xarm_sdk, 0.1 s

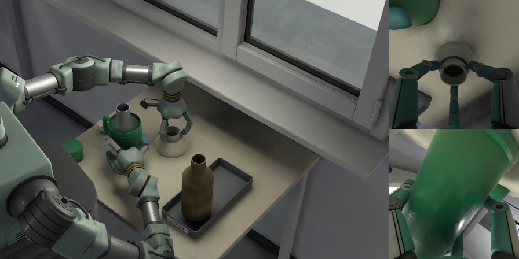R 445 175 96, 22 96 -18, -97 23 -1, 102, tips 0 -83 143, 30 37 148, -31 34 146. L 631 148 72, -1 0 -100, 10 99 0, 63, tips 0 40 147, 34 -20 147, -34 -20 147. Base. Camera -228 -1083 1509, 44 57 -69, 80 -59 3
right.set_servo_cartesian([445.0, 175.2, 95.6, -177.6, 79.8, -100.7])
right.set_gripper_position(611)
right.move_thumb(0.0, -83.4, 142.8)
right.move_index(30.3, 36.7, 147.8)
right.move_middle(-31.2, 34.1, 146.5)
left.set_servo_cartesian([631.0, 148.1, 72.2, 179.9, -0.4, 174.0])
left.set_gripper_position(377)
left.move_thumb(0.0, 39.9, 146.6)
left.move_index(34.3, -19.6, 146.8)
left.move_middle(-34.0, -19.5, 146.8)
base.move(0.0, 0.0, 0.0)

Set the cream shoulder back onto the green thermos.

right.set_servo_cartesian([443.5, 175.5, 92.0, -180.8, 79.9, -103.9])
right.set_gripper_position(519)
right.move_thumb(-3.0, -29.2, 147.8)
right.move_index(29.4, -7.5, 141.8)
right.move_middle(-10.2, -11.8, 130.5)
left.set_servo_cartesian([631.4, 147.8, 64.7, 179.9, -0.3, 174.0])
left.set_gripper_position(317)
left.move_thumb(0.0, 34.8, 146.7)
left.move_index(30.4, -17.6, 146.9)
left.move_middle(-28.9, -16.5, 146.8)
base.move(-0.1, -0.1, 0.0)
